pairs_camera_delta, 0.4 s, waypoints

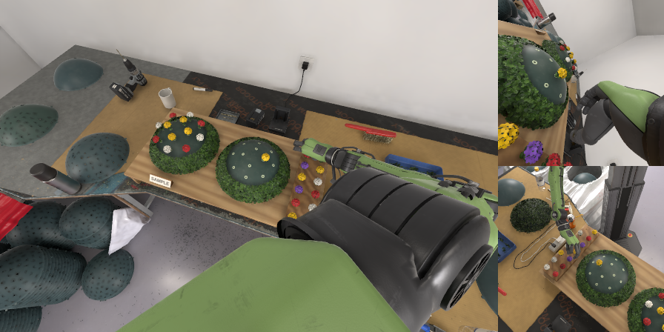R 223 -63 833, -9 -9 99, -87 -48 -12, 42, tips 15 19 124, 24 75 126, 7 75 125, -10 40 66. Head -33 60. Camera 940, 0 -50 -87

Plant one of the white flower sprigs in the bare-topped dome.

position x=+114 y=+12 z=+61 rotation rx=-9.9 ry=+14.1 rz=+22.8 grip=+1 thumb thumb_x=+0 thumb_y=+0 thumb_z=+0 ring ring_x=+0 ring_y=+0 ring_z=+0 | head pan=+0.1 tilt=+0.0
